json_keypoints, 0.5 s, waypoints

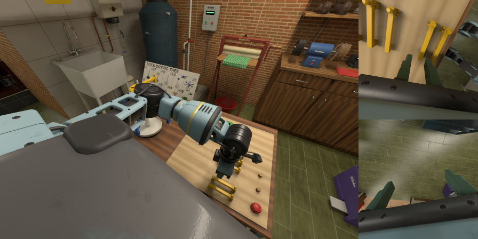R 367 -403 1198, 1 1 -100, 86 51 1, 110. L 395 71 912, 0 1 -100, -97 -23 0, 28. Base. Head 39 44. Camera 107 52 1424, 56 46 -69, 63 -78 0
{"right": {"points": [365.4, -404.3, 1317.5, 310.7, -436.3, 1196.7, 422.7, -370.5, 1198.4]}, "left": {"points": [395.8, 70.1, 1031.9, 372.1, 65.3, 911.9, 418.7, 76.3, 911.9]}, "base": [0.0, 0.0, 0.000], "head": [0.682, 0.761]}

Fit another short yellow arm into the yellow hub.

{"right": {"points": [365.3, -404.3, 1317.3, 310.5, -436.3, 1196.5, 422.6, -370.4, 1198.2]}, "left": {"points": [390.8, 43.1, 1019.9, 366.8, 40.1, 900.0, 414.1, 47.6, 899.9]}, "head": [0.680, 0.760]}
